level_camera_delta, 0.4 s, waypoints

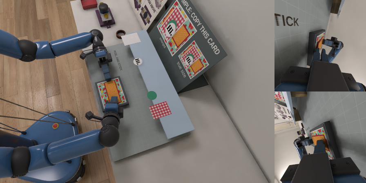R -86 716 309, -2 52 85, 1 85 -52, 0. L -124 710 424, 31 26 -91, 8 -97 -25, 8. Base. Camera 1630, 3 90 44, 100 -3 0

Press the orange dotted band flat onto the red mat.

R500504500499500500500 L498500508500500500501 B500500500
